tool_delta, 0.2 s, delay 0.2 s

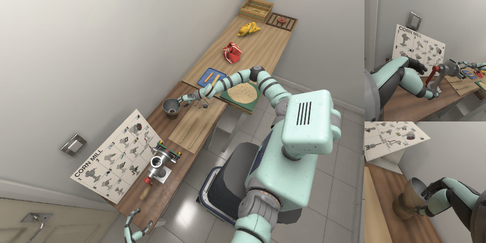R -4 871 640, -42 91 0, -91 -42 -1, 28, tips 13 19 104, 18 60 105, 3 59 105. L -156 772 10, 58 35 74, 79 -2 -61, 55, tips 13 -5 105, 17 -72 105, 3 -73 105. Base. Camera 982, 0 86 51, 100 0 0

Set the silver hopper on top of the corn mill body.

R501500514500500500489t500504500i500492500m500492500 L500500500t500500500i500500500m500500500
